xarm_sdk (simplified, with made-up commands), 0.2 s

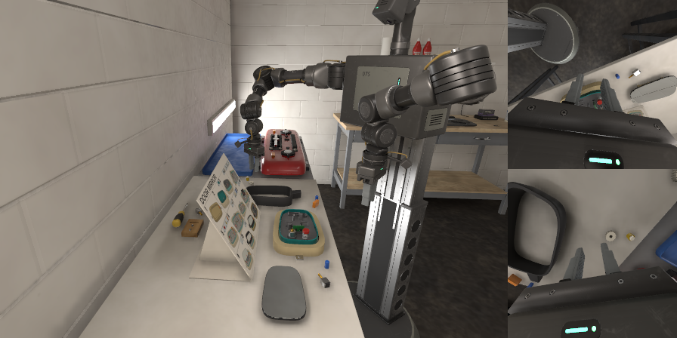R 390 -459 108, 0 0 -100, 10 -99 0, 31. L 367 200 213, 1 0 -100, 95 32 1, 32. Base. Camera 1093 736 625, -47 -81 -35, -86 51 0
right.set_servo_cartesian([390.1, -459.5, 107.7, -179.7, 0.0, 5.9])
right.set_gripper_position(242)
left.set_servo_cartesian([367.5, 199.6, 213.1, 179.6, -0.1, 108.6])
left.set_gripper_position(250)
base.move(0.0, 0.0, 0.0)

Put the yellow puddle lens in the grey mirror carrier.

right.set_servo_cartesian([376.8, -524.7, 89.5, -180.2, 0.2, 14.9])
left.set_servo_cartesian([367.6, 199.6, 213.0, 179.6, -0.1, 108.6])
base.move(0.2, 0.0, 0.0)
